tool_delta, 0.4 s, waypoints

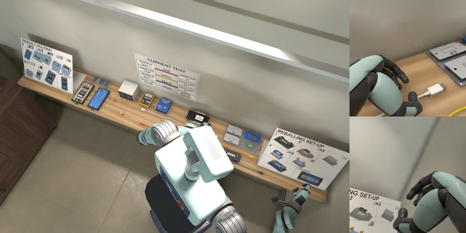R 620 1242 287, 37 65 66, 68 -68 29, 10, tips 15 23 90, 15 56 92, 5 37 62. L 251 1558 718, 54 81 -22, -37 0 -93, 11, tips 15 -23 90, 14 -56 92, 5 -37 63. Base. Camera 1592, 1 88 47, 100 -1 0

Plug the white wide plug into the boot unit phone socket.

R499500500500500500501t500499501i500500500m500500500 L512501553501499501503t500502500i500498500m500500500 B500500500
